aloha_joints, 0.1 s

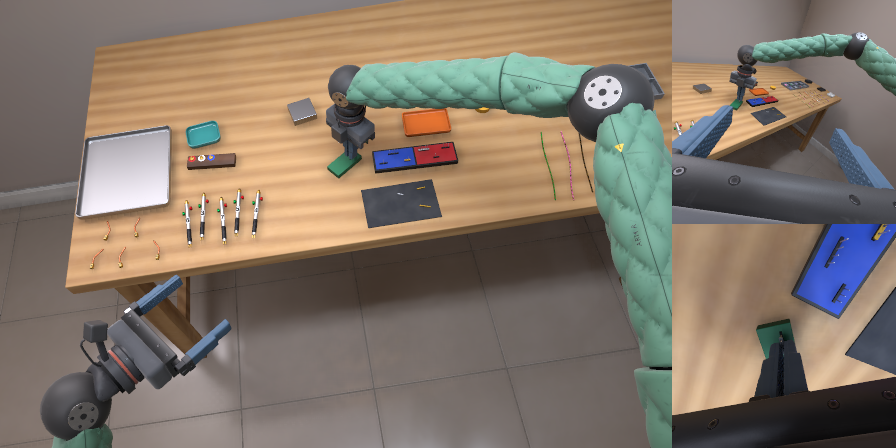R joints -65 137 41 72 122 -66 -72, 929 -486 40, 0 5 -100, -100 6 0, 4. L joints 58 35 -36 106 -63 58 -33, 766 31 317, -1 -99 -14, -100 0 9, 110. Torso joints 535. Camera 356 81 1089, 38 -33 -86, -74 -67 -7
[1.007, 0.609, -0.637, 1.843, -1.101, 1.007, -0.567, 1.00, -1.136, 2.399, 0.709, 1.258, 2.132, -1.154, -1.264, 0.03, 0.535]

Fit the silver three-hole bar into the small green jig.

[1.008, 0.609, -0.637, 1.842, -1.101, 1.007, -0.566, 1.00, -1.136, 2.408, 0.690, 1.255, 2.148, -1.140, -1.271, 0.05, 0.534]
